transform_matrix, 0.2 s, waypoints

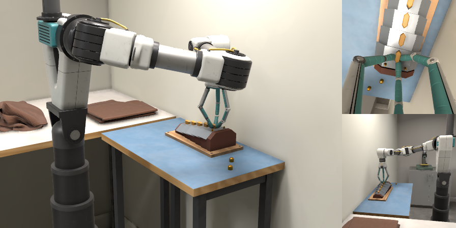R 544 -58 937, -1 1 -100, 97 -25 -1, 8, tips 0 -15 199, 7 3 198, -8 3 197. Camera -468 -1450 1486, 49 83 -28, 86 -51 -1
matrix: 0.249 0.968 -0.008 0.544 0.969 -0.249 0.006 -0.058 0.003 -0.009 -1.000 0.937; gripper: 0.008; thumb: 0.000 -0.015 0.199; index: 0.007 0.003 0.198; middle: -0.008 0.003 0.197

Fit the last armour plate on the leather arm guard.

matrix: 0.249 0.968 -0.008 0.544 0.968 -0.249 0.005 -0.059 0.003 -0.009 -1.000 0.937; gripper: 0.000; thumb: 0.000 -0.014 0.199; index: 0.007 0.003 0.199; middle: -0.007 0.003 0.197
